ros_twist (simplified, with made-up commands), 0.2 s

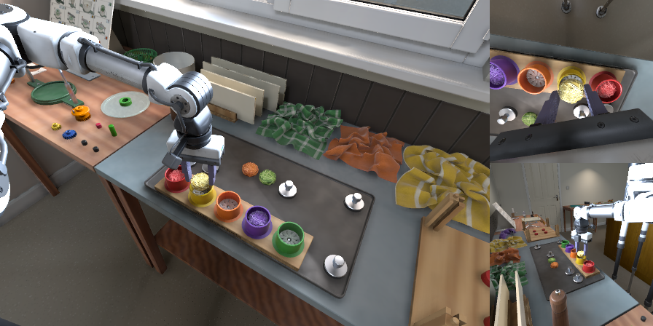R 563 -74 93, 0 0 -100, -34 94 0, 47. Base. Camera 248 -352 568, 62 32 -72, 49 -87 4

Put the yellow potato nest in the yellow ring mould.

twist: {linear: {x: -0.002, y: 0.001, z: -0.026}, angular: {x: 0.00, y: 0.00, z: 0.00}}
gripper: {position: 0.046}
cmd_vel: {linear: {x: 0.000, y: 0.000}, angular: {z: 0.00}}
